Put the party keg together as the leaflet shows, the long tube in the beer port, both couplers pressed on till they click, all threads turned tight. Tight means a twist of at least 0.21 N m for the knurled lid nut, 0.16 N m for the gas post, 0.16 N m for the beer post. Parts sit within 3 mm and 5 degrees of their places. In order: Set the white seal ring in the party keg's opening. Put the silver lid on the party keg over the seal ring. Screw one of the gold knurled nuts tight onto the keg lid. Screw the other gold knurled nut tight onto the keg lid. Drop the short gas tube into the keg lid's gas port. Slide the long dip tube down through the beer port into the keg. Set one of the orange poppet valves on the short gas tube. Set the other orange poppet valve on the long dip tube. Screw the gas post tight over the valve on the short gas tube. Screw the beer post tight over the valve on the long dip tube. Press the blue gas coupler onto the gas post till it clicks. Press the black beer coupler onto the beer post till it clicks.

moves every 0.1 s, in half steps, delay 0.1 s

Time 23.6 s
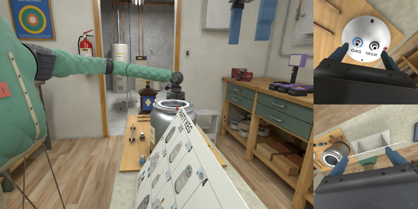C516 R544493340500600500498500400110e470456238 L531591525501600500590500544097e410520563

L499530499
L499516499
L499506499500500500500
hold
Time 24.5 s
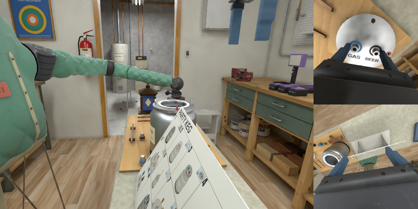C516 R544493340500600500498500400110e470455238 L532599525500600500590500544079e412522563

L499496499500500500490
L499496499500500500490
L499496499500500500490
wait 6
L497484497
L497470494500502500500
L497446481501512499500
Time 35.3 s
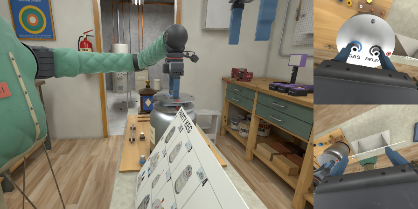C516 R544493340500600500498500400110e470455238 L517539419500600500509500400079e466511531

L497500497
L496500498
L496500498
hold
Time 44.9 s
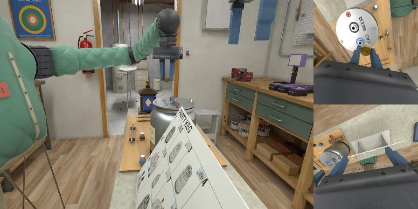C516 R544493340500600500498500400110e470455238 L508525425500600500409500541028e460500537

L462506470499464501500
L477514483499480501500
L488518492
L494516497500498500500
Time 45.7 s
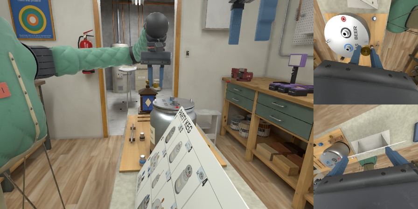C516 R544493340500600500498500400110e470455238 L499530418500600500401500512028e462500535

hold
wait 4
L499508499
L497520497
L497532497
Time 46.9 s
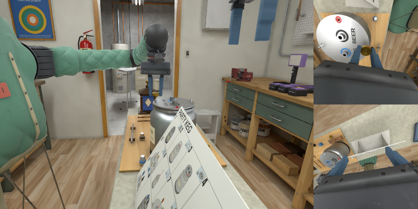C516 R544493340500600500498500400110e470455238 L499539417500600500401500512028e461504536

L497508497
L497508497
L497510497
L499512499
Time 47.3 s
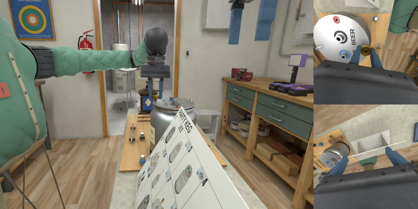C516 R544493340500600500498500400110e470455238 L499542417500600500401500512028e461506536

L497510500
L496506498
hold
hold
L499502499500526500500e504504496
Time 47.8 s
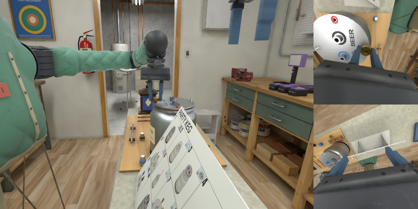C516 R544493340500600500498500400110e470455238 L499544417500600500401500512028e461507536

L499502499500556500500
L499502499500582500500
L499502499500600500500e507510493
L499502499500608500500
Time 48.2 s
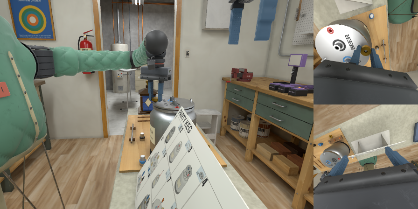C516 R544493340500600500498500400110e470455238 L499544417500600500412500548028e461508536

L499502499500608500500
L499502499500608500500
L499502499500608500500e506510495
L499502499500612500500
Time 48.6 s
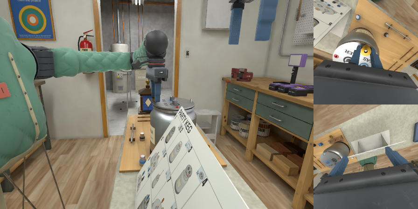C516 R544493340500600500498500400110e470455239 L499544417500600500475500597028e461509536

L499502499500610500500
L499502499500610500500e504510496
L499502499500610500500
L499502499500610500500
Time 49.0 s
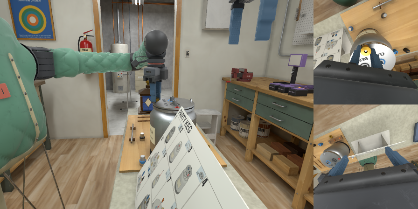C516 R544493340500600500498500400110e470456239 L499544417500600500555500584028e462510535

L499502499501610501500
L499502499501610501500e507510493
L499502499500610500500
L497502500500610500500
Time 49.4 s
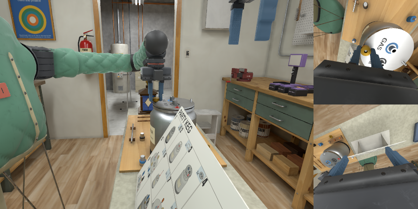C516 R544493340500600500498500400110e470456239 L499544417500600500599500516028e462512535

L497502500500608500500e501508499
L499502499499608501500
L499502499500610500500
L499502499500608500500
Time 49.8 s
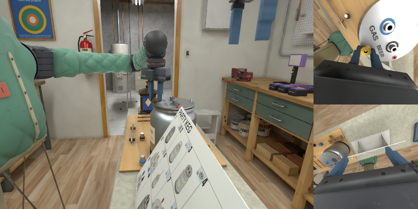C516 R544493340500600500498500400110e470455238 L499544417500600500578500437028e462513535

L499502499500610500500e503510497
L499502499500610500500
L499502499500608500500
L499502499500610500500
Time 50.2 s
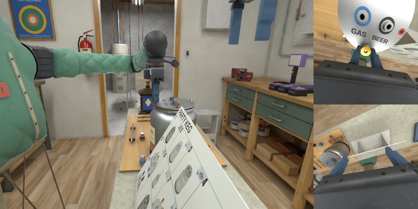C516 R544493340500600500498500400110e470455239 L499544417500600500507500400028e462514535

L499502499500608500500e503506497
L499502499500608500500
L499502499500596500500
L499502499500572500500
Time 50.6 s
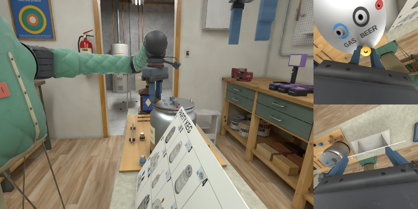C516 R544493340500600500498500400110e470455238 L499544417500600500431500428028e462515535

L499502499500544500500
hold
hold
L499502499500500500510
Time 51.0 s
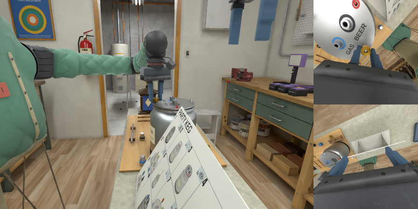C516 R544493340500600500498500400110e470455238 L499544417500600500410500456028e462516535

L499502499500500500509
hold
hold
hold
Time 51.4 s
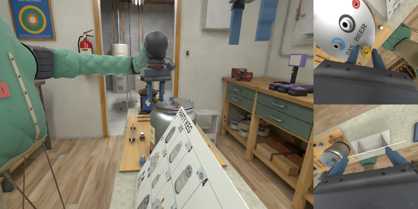C516 R544494340500600500498500400110e470455238 L499545417500600500410500456037e462517535

L496494498500480500500
L497494497500452500500
L499496499500424500500e503494497
L499496499500404500500
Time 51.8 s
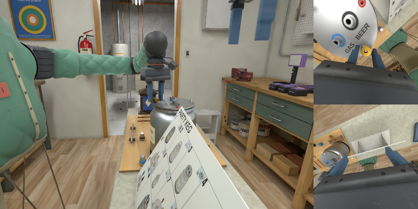C516 R544493340500600500498500400110e470455238 L499545417500600499419500441037e462516535

L499496499501394499500
L497496497503392500500
L497496497500390500500e504496496
L497496497500390500500
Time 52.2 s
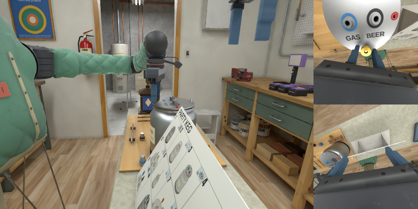C516 R544493340500600500498500400110e470455238 L499544417500600500484500401037e462515535

L497496500500390500500
L499498499501392499500
L499498499501390499500e506498495
L497496497500390500500
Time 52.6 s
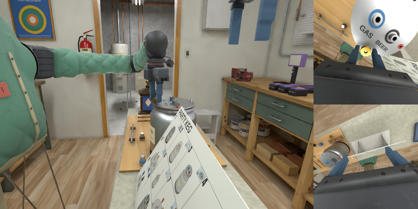C516 R544493340500600500498500400110e470455238 L499544417500600500563500422037e462514535

L496496498500392500500e503498497
L499496499500392500500
L499498499500390500500e503494497
L496498498500392500500
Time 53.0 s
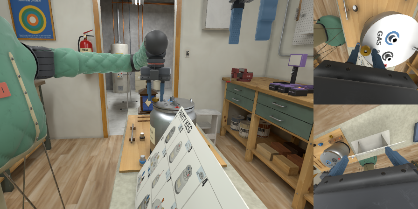C516 R544493340500600500498500400110e470455238 L499544417500600500600500496037e462512535

L497496497501394499500
L499498499501392499500
L499498499500392500500e503494497
L496496498500390500500
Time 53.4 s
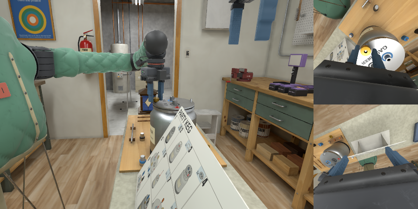C516 R544493340500600500498500400110e470455238 L499544417500600500571499571037e462511535

L496496498500390500500
L499496499500392500500
L499496499500392500500e504494496
L497498497501392499500
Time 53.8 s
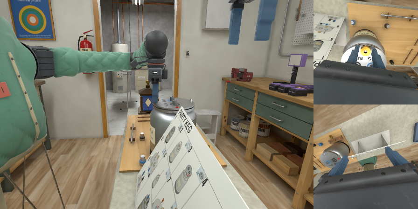C516 R544493340500600500498500400110e470455238 L499544417500600500494500600037e461509536

L497498497501392499500
L499496499499390499500
L499496499499392499500e500496500
L499496499500402500500
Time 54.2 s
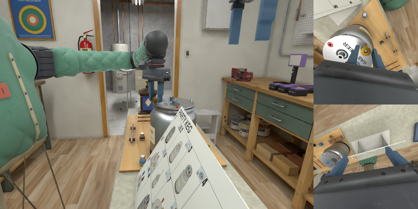C516 R544493340500600500498500400110e470456239 L499544417500600500422500563037e461508536

L497496497500422500463
L497498497501452499500
L499498499501480499500
hold
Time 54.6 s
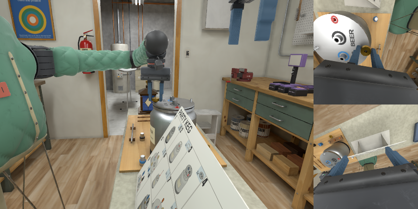C516 R544493340500600500498500400110e470455238 L499544417500600500400500509029e461506536

hold
L499498499500518500500
L499498499500544500500
L499498499500570500500e504506496
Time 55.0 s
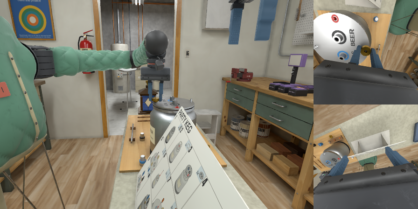C516 R544493340500600500498500400110e470455238 L499544417500600500401500512028e461507536

L499498499500594500500
L499498499500606500500
L499498499500610500500e506510495
L499498499500610500500
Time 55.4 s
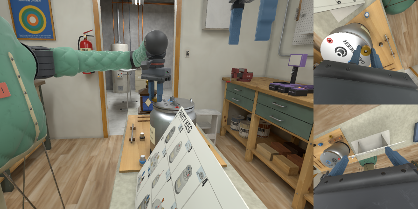C516 R544493340500600500498500400110e470455238 L499544417500600500429500570028e461508536

L499498499499610501500
L499498499499610501500
L499498499500610500500e506510495
L499498499500608500500
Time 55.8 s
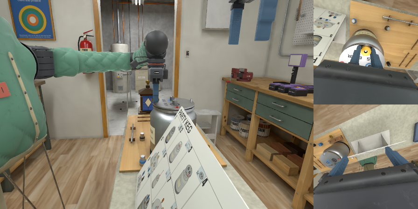C516 R544493340500600500498500400110e470455238 L499544417500600500506500600028e461510536

L499498499500610500500
L497498500500610500500e503506497
L497498500500610500500
L497498500500608500500
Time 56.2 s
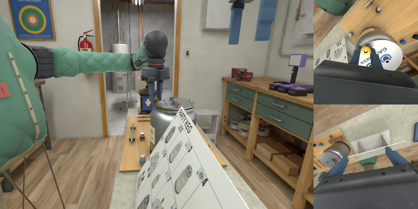C516 R544493340500600500498500400110e470455238 L499544417500600500578500562028e462510535

L499498499500608500500
L499498499500610500500
L499498499500610500500e504508496
L499498499501608501500
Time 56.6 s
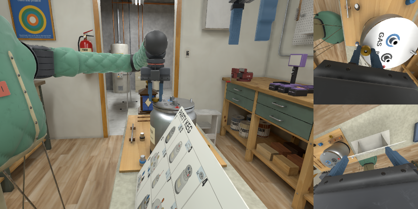C516 R544493340500600500498500400110e470455238 L499544417500600500599500484028e462513535

L499498499501610501500
L499498499500608500500
L499498499500608500500e504508496
L499498499500608500500
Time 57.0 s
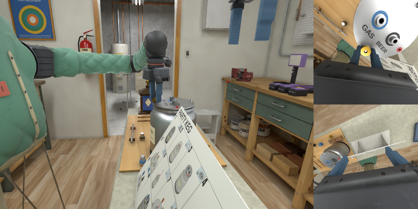C516 R544493340500600500498500400110e470455238 L499544417500600500554500416028e462514535

L499498499500610500500
L499498499500610500500e504508496
L499498499500610500500
L499498499501610501500
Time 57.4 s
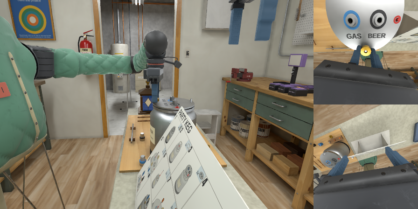C516 R544493340500600500498500400110e470455238 L499544417500600500474500403028e462515535

L499498499501598501500
L499498499500582500500e503504497
L499498499500558500500
L499498499500526500500
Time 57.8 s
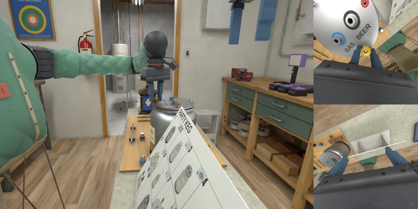C516 R544493340500600500498500400110e470455238 L499544417500600500416500446028e462516535

hold
hold
L499498499500498500510
L499498499500498500509
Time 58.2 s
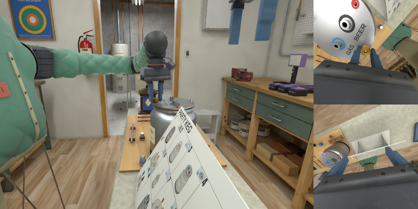C516 R544493340500600500498500400110e470455238 L499544417500600500410500457028e462516535

hold
hold
L496496498500498500500
L496496498500476500500
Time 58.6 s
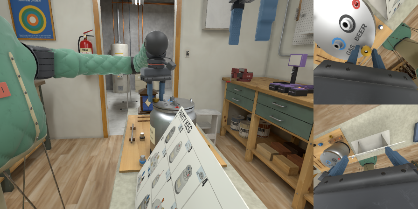C516 R544493340500600500498500400110e470455238 L499545417500600500410500456037e462516535

L497496497500448500500
L497498497500422500500
L499498499500402500500
L499496499501392499500e503496500
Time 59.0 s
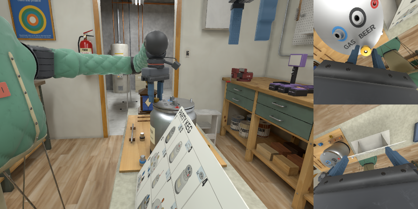C516 R544493340500600500498500400110e470455238 L499545417500600500439500421037e462516535

L499496499501390499500
L497496497501392499500
L497496497500390500500e503496497
L499498499500390500500
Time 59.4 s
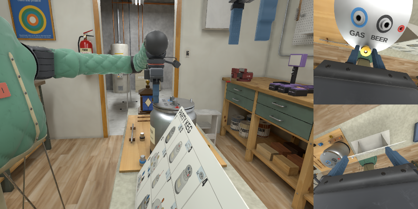C516 R544493340500600500498500400110e470455238 L499544417500600500518500402037e462515535

L497498500501390499500
L496498498501390499500
L499496499500390500500e503494497
L499496499500392500500
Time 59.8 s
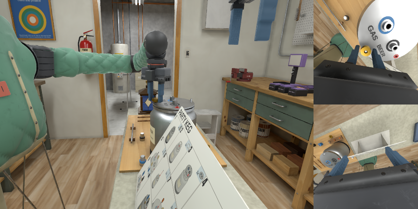C516 R544493340500600500498500400110e470455238 L499545417500600500585500448037e462513535

L497496497501392499500
L497496497501392499500
L499498499500392500500e503494497
L499498499500390500500
